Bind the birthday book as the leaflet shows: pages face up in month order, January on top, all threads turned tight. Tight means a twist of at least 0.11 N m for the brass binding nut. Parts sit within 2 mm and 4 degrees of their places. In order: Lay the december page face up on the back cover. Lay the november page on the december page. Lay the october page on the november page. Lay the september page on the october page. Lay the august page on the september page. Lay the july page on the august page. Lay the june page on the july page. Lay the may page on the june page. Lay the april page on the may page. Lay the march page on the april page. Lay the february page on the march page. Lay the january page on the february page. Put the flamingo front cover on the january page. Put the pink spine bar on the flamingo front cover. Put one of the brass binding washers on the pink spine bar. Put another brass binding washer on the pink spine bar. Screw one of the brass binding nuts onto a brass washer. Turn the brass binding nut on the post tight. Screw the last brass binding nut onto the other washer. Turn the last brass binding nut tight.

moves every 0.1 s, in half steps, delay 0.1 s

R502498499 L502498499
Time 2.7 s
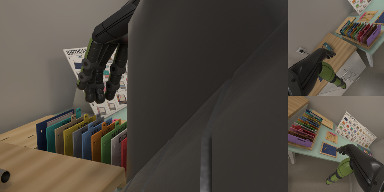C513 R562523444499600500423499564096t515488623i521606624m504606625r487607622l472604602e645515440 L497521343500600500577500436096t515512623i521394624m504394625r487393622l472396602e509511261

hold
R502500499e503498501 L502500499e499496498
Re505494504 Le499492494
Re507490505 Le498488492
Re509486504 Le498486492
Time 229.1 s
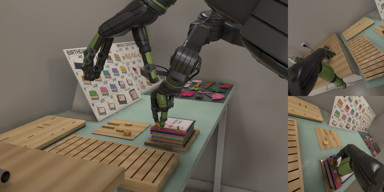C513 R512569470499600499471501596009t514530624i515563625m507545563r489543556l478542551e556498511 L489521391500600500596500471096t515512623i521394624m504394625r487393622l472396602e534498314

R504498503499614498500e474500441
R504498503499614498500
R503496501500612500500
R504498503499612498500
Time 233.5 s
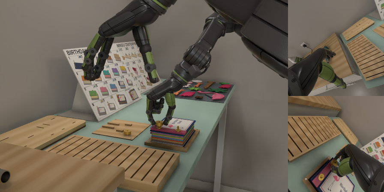C513 R512569469500600500400500496011t515528624i515565625m506543574r490540566l479539560e574490529 L489521391500600500596500471096t515512623i521394624m504394625r487393622l472396602e534498314

R501498502498536501500t500501500
R501498502500576500500t501506499i501494499m500500498r500500499l500500499e456494458
R501498502500602500500t501510497i501490497m500500497r500500497l500500497
R500498500500614500500i501490497m500500497
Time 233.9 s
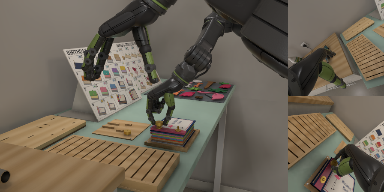C513 R512569470499600499404500529010t515528624i516563625m506543573r490540565l479539559e571490526 L489521391500600500596500471096t515512623i521394624m504394625r487393622l472396602e534498314

R501498502500618500500t502512497i502489497m500500497r500500497l501500497e432504417
R504498503500618500500i502489497m500500497r500500497l501501498
R504498503501618497500m500500497l501501498
R504498503501620497500m500500497r500500497l500500498
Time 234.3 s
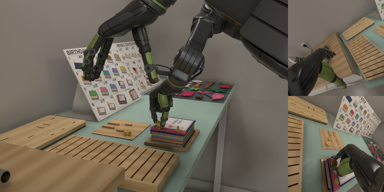C513 R512569470499600499460501592009t514529624i516563625m506543569r490540561l479540555e558491510 L489521391500600500596500471096t515512623i521394624m504394625r487393622l472396602e533498314

R504498503499618498500e467526445
R505498502500616500500i501490497m500500497r500501497l500500498
R505498502502616499500e480524465
R504500503499616498500m500500497r500501498l500501498e486518476
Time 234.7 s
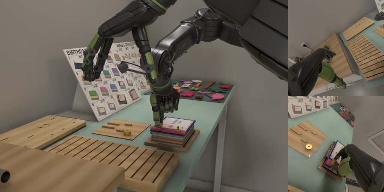C513 R512569470499600499546501589009t515529624i516563625m506543566r490541558l479540553e550497499 L489521391500600500596500471096t515512623i521394624m504394625r487393622l472396602e533498314

R503500501498616501500
R503498501500616500500
R503498501499616498500t502511497m500501499r500501499l500501499
R503498501498616501500
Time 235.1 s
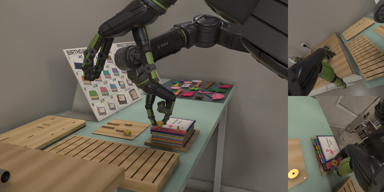C513 R512569470499600500598501522009t515529624i516563625m506543564r490541557l478541552e549502497 L489521391500600500596500471096t515512623i521394624m504394625r487393622l472396602e533498314

R504498500498614501500e522504556
R503500501498614501500t502511497m500501500r500501499
R503498501500616500500
R503498501500616500500
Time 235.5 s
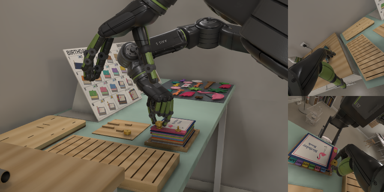C513 R512569470499600500580501440009t515530624i516563625m506545563r490542556l478542551e554504509 L489521391500600500596500471096t515512623i521394624m504394625r487393622l472396602e534498314

R502498499498614501500
R502498499498592501500
R503498501498566501500t502509498i501491498
R503498501498536501500t500503499i500497499
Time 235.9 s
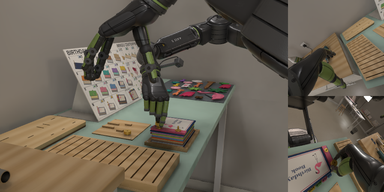C513 R512569470499600500517500401009t516529624i516563625m506545563r490543556l478542551e566501525 L489521391500600500596500471096t515512623i521394624m504394625r487393622l472396602e534498313

R503498501499516503500t500499500i500501500
R502498499501504502500t500497500i500503500
hold
hold
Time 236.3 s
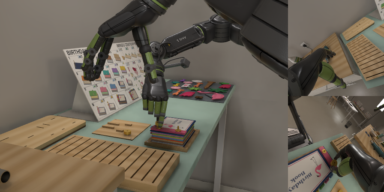C513 R512569470499600499505500400013t515527624i516565626m506545563r490543556l478542551e570499528 L489521391500600500596500471096t515512623i521394624m504394625r487393622l472396602e534498314

hold
R503498501500476500500i500501500m500499504r500498503l500499501
R504498500500448500500m500498507r500498506l501498505
R504500500500418500500m500498508r500499505l500499504
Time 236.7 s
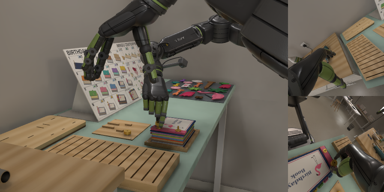C513 R512569470499600499517500402014t516526624i516567626m506544565r490541557l478541551e568500527 L489521391500600500596500471096t515512623i521394624m504394625r487393622l472396602e534498314

R503500501500396500500i499501500m500498504r500500503l500499503
R503498501500386500500m500500502r500500502l501498503
R503498501503384501500m500500502r500500502
R503498501503382501500r500500502l501499502
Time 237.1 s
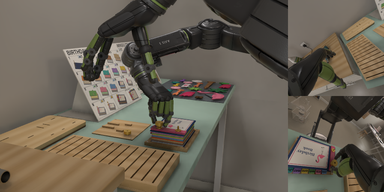C513 R512569470498600498581500441014t516526624i515568626m507542571r490541562l479538557e557505515 L489521391500600500596500471096t515512623i521394624m504394625r487393622l472396602e534498314

R503498501502382499500r500500502l500500501
R502498503502382499500m500501501r500500502l500501501
R502498503501382502500m500501501r500500502e488474459
R501498502501384502500l500501501
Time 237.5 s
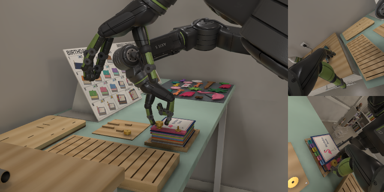C513 R512570470499600498599501514014t516526624i515568626m507542573r490541564l479538558e549505500 L489521391500600500596500471096t515512623i521394624m504394625r487393622l472396602e534498314

R501496502503384501500m500501501l500500501
R501498502503382501500
R501498502501386502500
R501498502501386502500
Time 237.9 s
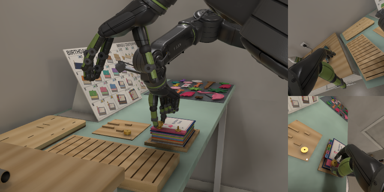C513 R512570470499600499542501591015t516526624i515568626m507544574r490541566l479539559e549498498 L489521391500600500596500471096t515512623i521394624m504394625r487393622l472396602e534498314

R500498500500386500500
R502498499500386500500e533466546
R502496499500384500500
R502496499501384502500
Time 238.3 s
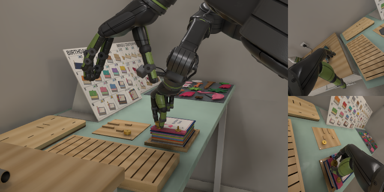C513 R512570470500600499458501591015t516526624i515568626m507544574r490541566l479539559e555491506 L489521391500600500596500471096t515512623i521394624m504394625r487393622l472396602e533498314

R502498499499386503500
R503498501498386501500
R501498502500390500500t499504501i500494500e569504574
R501498502500410500500
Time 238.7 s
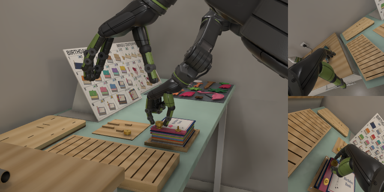C513 R512569469500600500404500527015t516526624i515568626m507544574r490541566l479539559e568489522 L489521391500600500596500471096t515512623i521394624m504394625r487393622l472396602e534498314

R501498502498438501500t500504500i501494500
R499498503498488501500i501497499
R499498503498540501500t500507498i501493498m500500499r500500499l500501499
R500498500498580501500t500511497i501490497m500500497r500500497l501500498e452494456
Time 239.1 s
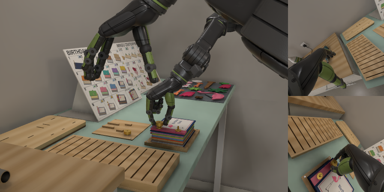C513 R512569469500600500400500498011t516528625i516563626m507544574r490541566l479539559e575490529 L489521391500600500596500471096t515512623i521394624m504394625r487393622l472396602e534498314

R501498502500604500500t501513496i501489496l501501497
R501498502500616500500t502513496i502488496m500500497r500500497
R501498502500618500500m500500497r500500497l501500498e434504416
R504498503500618500500m500500497l500500498
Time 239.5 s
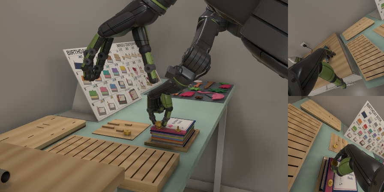C513 R512570470499600499427500568009t515529624i515563625m507544571r490541562l479540556e563490518 L489521391500600500596500471096t515512623i521394624m504394625r487393622l472396602e534498314

R504498503499618498500m500500497r500500497l500500498
R504498503501618497500
R504498503501616497500t502512497m500500497r500500497l500501498e468528447
R505498502499616498500
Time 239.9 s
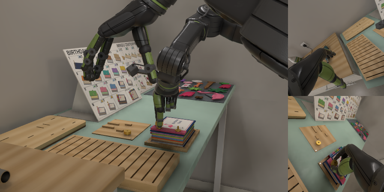C513 R512570470499600499506501600009t515529624i516563625m507544567r491541559l479540554e553494503 L489521391500600500596500471096t515512623i521394624m504394625r487393622l472396602e533498314

R505498502500616500500m500500497r499501498l500501498
R504498500500614500500
R503498501500614500500
R503498501498616501500t501513497m500501498r500501499l500501499
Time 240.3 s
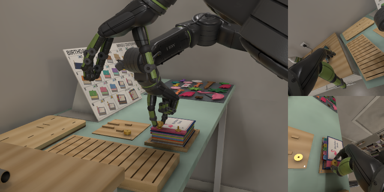C513 R512570470499600499581501559009t516529624i516563625m507544564r490541557l478541552e549501497 L489521391500600500596500471096t515512623i521394624m504394625r487393622l472396602e533498314

R504498500498614501500
R504498500500616500500e514512541
R503498501499616498500
R503498501498614501500
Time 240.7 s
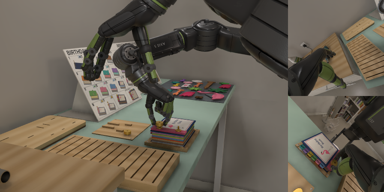C513 R512570470499600500599501487010t516529624i516562625m507545562r490542556l478542551e550506503 L489521391500600500596500471096t515512623i521394624m504394625r487393622l472396602e534498314

R502498499498616501500
R502498499498616501500
R502498499498612501500e564482577
R502498499498592501500
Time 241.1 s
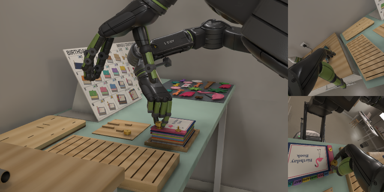C513 R512570470499600500545500411009t516529624i516563625m507545562r490542556l478542551e561505520 L489521391500600500596500471096t515512623i521394624m504394625r487393622l472396602e534498313

R502496499498562501500t502509498i501491498r500501500
R503496501500512500500t500503499i500497499
R503498501500462500500t500499500i500501500r500499500
R502500499500422500500t500497500i500503500r500499500
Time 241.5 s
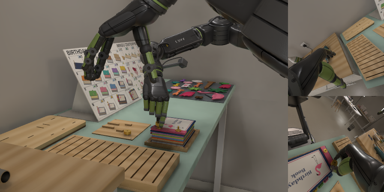C513 R512569470499600500517500402010t516529625i515564625m507545562r490543556l478542551e568502528 L489521391500600500596500471096t515512623i521394624m504394625r487393622l472396602e534498313

R503498501500394500500t500497500
R503498501500384500500i500502500
R503498501500382500500
R504498503503382501500i500501500m500499505r500500503l500498504e452496415
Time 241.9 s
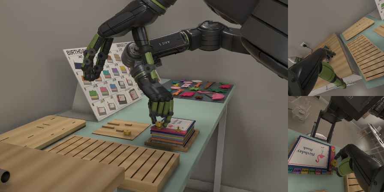C513 R512570470498600498581500441015t516526625i516566625m507545562r490542556l478542551e557506515 L489521391500600500596500471096t515512623i521394624m504394625r487393622l472396602e534498314

R502498503503382501500t499500500m500498507r500499504l500499503
R502498503503382501500m499499508r500499507l501498506
R502498503503382501500m499500506l500500503
R502498503503384501500m500500502r500500504l500500503
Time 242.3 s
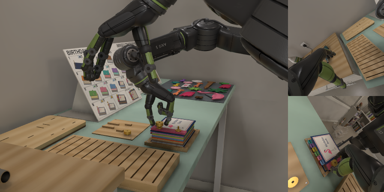C513 R512570470499600498597502525015t515525625i516567626m506543570r490541562l478540556e549505500 L489521391500600500596500471096t515512623i521394624m504394625r487393622l472396602e534498314

R499496503503384501500i499500500m500500502l500500502e502466487
R501496502501384502500m500500502r500500502
R501496502500384500500
R501498502502384499500m500500502l501500501
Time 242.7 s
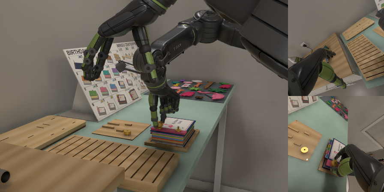C513 R512570470499600498543502590015t515525625i515568626m506543573r490541565l478540558e550499498 L489521391500600500596500471096t515512623i521394624m504394625r487393622l472396602e533498314

R500498500501384502500
R502498499501386502500l500499501
R502498499501386502500e541472557
R502498499500384500500
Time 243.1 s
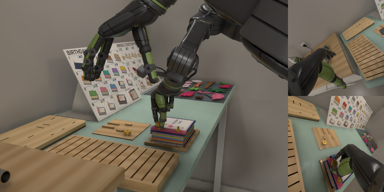C513 R512570470500600499458501591015t515525625i515568626m506543574r490541566l479539559e555492507 L489521391500600500596500471096t515512623i521394624m504394625r487393622l472396602e533498314

R502498499500386500500
R503498501500386500500
R501498502498388501500t500506500i501494500e570502575
R501496502499408503500
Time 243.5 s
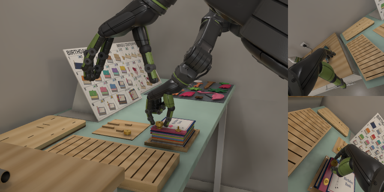C513 R512570469500600500404500526014t515526625i515568626m506543574r490541566l478539560e568490522 L489521391500600500596500471096t515512623i521394624m504394625r487393622l472396602e534498314

R501496502499434503500t500503500i501494500
R499498503498466501500t499503499i500497499
Rt500507498i501493498m500500499r500500499l501501499
Rt500510497i501492497m500500497r500500497l501501497
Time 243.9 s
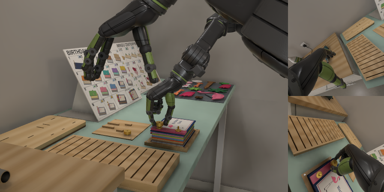C513 R512569469499600500401499485010t516528625i516563626m506543574r490541566l478539560e576490531 L489521391500600500596500471096t515512623i521394624m504394625r487393622l472396602e534498314

Rt500507498i501495498
Rm500500497r500500497l500500497
Rm500500497r500500497l500500498
Ri500495499m500500497l500500498
R498498501
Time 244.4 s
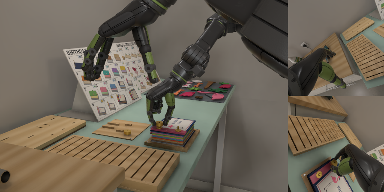C513 R512570469499600499401499486009t516528624i516563625m507543570r490541562l479540556e577490531 L489521391500600500596500471096t515512623i521394624m504394625r487393622l472396602e534498314

Rm500501498r500501499l500501499
hold
Rt500509498i501494498m500501498r499501498l500501499
Rt500510498i501493498m500500498l500501498
R501496502500512500500t500512497i501492498m500500497r500501498
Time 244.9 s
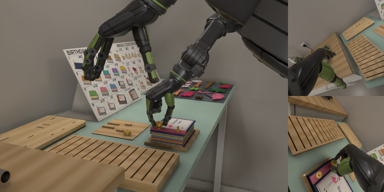C513 R512570469499600499401499486010t516528624i515562625m507544567r490541560l478541554e576490531 L489521391500600500596500471096t515512623i521394624m504394625r487393622l472396602e534498314

R503496501500536500500t500513497i501491498m500500497r500501498l500501498
R503498501500566500500i501490497r500501498
R500498500500594500500t500511497i501491497e442492441
R501498502500610500500t500510498i501492498r500501499
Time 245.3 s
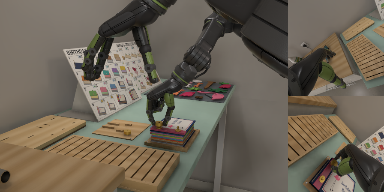C513 R512570470499600499401500512010t515529624i515562625m507545564r490542557l478542552e572491528 L489521391500600500596500471096t515512623i521394624m504394625r487393622l472396602e534498314

R501498502500614500500t501511497
R503498501502618499500t502513496i502491497m500501499e437508416
R504498503501618497500i502490497
R504498503499618498500
